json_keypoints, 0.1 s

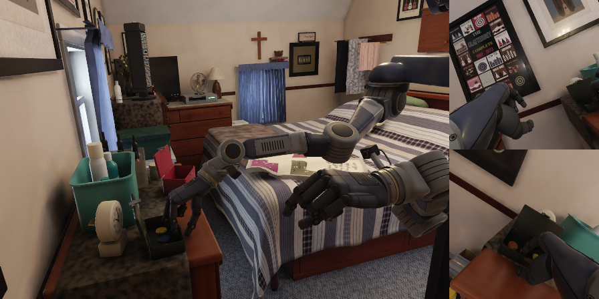R 800 -64 956, 23 19 -96, 97 6 24, 12, tips 15 31 124, 24 58 126, 6 59 126, -10 40 67, -21 39 60. L 626 197 1100, 71 -22 -67, -70 -13 -70, 17, tips 15 -24 125, 15 -69 125, 6 -44 74, -10 -40 66, -21 -39 60. Camera 859 604 1365, -25 -92 -29, -96 28 -5
{"right": {"points": [773.1, -86.7, 1070.3, 784.8, -65.3, 951.7, 816.1, -63.4, 959.5], "thumb": [15.0, 31.3, 124.4], "index": [24.3, 58.1, 126.3], "middle": [6.4, 59.1, 125.5], "ring": [-9.6, 39.8, 66.6], "little": [-21.2, 39.0, 60.0]}, "left": {"points": [540.9, 223.7, 1180.4, 613.4, 194.8, 1087.3, 639.3, 199.6, 1113.5], "thumb": [14.9, -24.3, 124.6], "index": [15.3, -69.2, 125.1], "middle": [6.1, -43.6, 74.3], "ring": [-9.6, -40.1, 66.3], "little": [-21.3, -39.4, 59.7]}}

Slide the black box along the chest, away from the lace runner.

{"right": {"points": [772.8, -86.8, 1070.2, 787.8, -65.2, 952.4, 812.3, -63.7, 958.5], "thumb": [15.0, 36.3, 124.4], "index": [23.2, 58.1, 125.3], "middle": [6.4, 53.1, 125.5], "ring": [-9.7, 39.8, 66.2], "little": [-21.1, 39.0, 60.1]}, "left": {"points": [540.8, 223.8, 1180.0, 613.3, 194.9, 1087.1, 639.1, 199.6, 1113.0], "thumb": [15.3, -23.8, 124.7], "index": [15.0, -69.5, 125.1], "middle": [5.9, -43.7, 73.7], "ring": [-9.7, -40.1, 66.3], "little": [-21.1, -39.4, 59.9]}}
